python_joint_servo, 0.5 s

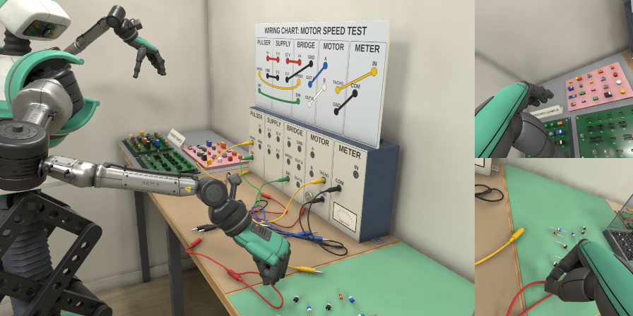R joints 111 133 -116 95 63 -41 35, 205 -727 38, 9 5 -99, 52 -85 0, 0, tips 14 40 126, 17 51 126, 7 45 62, -10 44 56, -22 42 51. L joints 98 40 -62 108 66 -101 58, 512 113 353, 0 0 -100, -100 0 0, 96, tips 15 12 123, 21 -106 124, 4 -106 125, -13 -107 122, -28 -104 102. Torso joints 251. Base. Camera -320 -1164 510, 67 67 -31, 70 -71 -1
right.servo_j([1.943, 2.320, -2.016, 1.663, 1.093, -0.720, 0.616])
right.gripper.move(0.000)
right.move_thumb(0.014, 0.040, 0.126)
right.move_index(0.017, 0.051, 0.126)
right.move_middle(0.007, 0.045, 0.062)
right.move_ring(-0.010, 0.044, 0.056)
right.move_little(-0.022, 0.042, 0.051)
left.servo_j([1.719, 0.704, -1.075, 1.878, 1.150, -1.759, 1.019])
left.gripper.move(0.096)
left.move_thumb(0.015, 0.012, 0.123)
left.move_index(0.021, -0.106, 0.124)
left.move_middle(0.004, -0.106, 0.125)
left.move_ring(-0.013, -0.107, 0.122)
left.move_little(-0.028, -0.104, 0.102)
torso.move(0.251)
base.move(0.000, 0.000, 0.000)

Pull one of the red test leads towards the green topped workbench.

right.servo_j([1.943, 2.315, -2.030, 1.657, 1.088, -0.707, 0.624])
right.gripper.move(0.008)
right.move_thumb(0.015, 0.030, 0.124)
right.move_index(0.016, 0.064, 0.125)
right.move_middle(0.007, 0.044, 0.071)
right.move_ring(-0.010, 0.040, 0.063)
right.move_little(-0.021, 0.039, 0.057)
